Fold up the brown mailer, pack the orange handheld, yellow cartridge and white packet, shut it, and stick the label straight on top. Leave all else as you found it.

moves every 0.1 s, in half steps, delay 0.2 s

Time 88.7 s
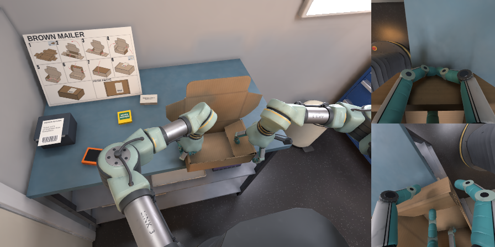C554 R569668350499599513430508429075t500465647i549528646m461521647e639615340 L506682347481598498435489575006t500513644i507503641m491493639e467613301

R500522533483442495500t500513500
R495524532485464497500t500502500i497499501m503500500
R491524530489482499500t500500498i491495500m511494499
R490524526
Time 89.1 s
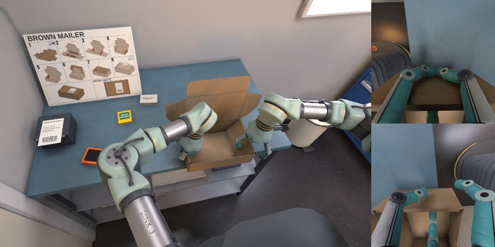C554 R570672354500600503463503407064t500481647i549528646m462522646e640613340 L506682347481598498435489575006t500513644i507503641m491493639e467613301

R492522522t500503498i492495499m511493498
R492520516t500503500i495497500
R491518512502500496500t500503500i496498500m506495499
R493516508t500503500i497498500m505495499
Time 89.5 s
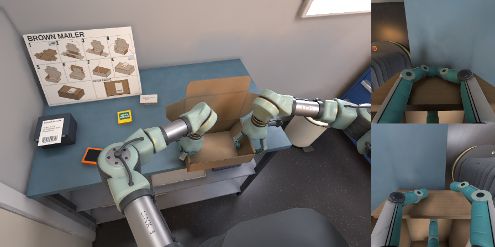C554 R569676358500600500468500405051t500481644i540523646m471519645e637614340 L506682347481598498435489575006t500513644i507503641m491493639e467613301

R492514503502500493500t500504499i495498499m507494499
R491512502t500505499i494497499m507494499
R492510499502500493500t500506499i494497499m509494498
R492510499t500507498i495497499m509493497
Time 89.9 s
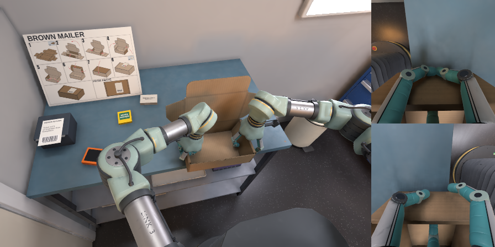C554 R568678360502600500468501405043t500484644i535521646m474516645e634615341 L506682347481598498435489575006t500513644i507503641m491493639e467613301

Ri495497499m510492497
R493512498498498501500t500508497i496497499m511491497
R496512498498498507500i496497499m512490496
R499512498497498510500t500509496i496498499
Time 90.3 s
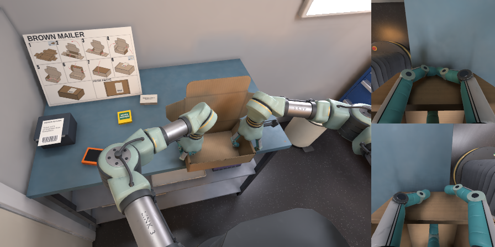C554 R568678360504600501468503405037t500484645i530518645m475517645e632614341 L506682347481598498435489575006t500513644i507503641m491493639e467613301

R500512497497498512500t500510496i496498499m514489495
R500512497497498515500i496498499m515488494
R500512497495498517500t500510496i496498499m516487494
R502512496495498517500t500510496i496498499m517486493
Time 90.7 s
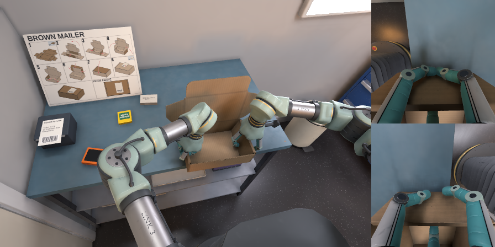C554 R568679360498600501468500405033t500486644i525514644m476517645e635616341 L506682347481598498434489575006t500513644i507503641m491493639e467613301

R502510496495498517500t500510495i496498499m518485492
R502510496495498517500t500510495i496498499m520484491
R502510496494498515500t500511495i496498499m521483490
R499508496496498511500t500512494i497498499m521484490
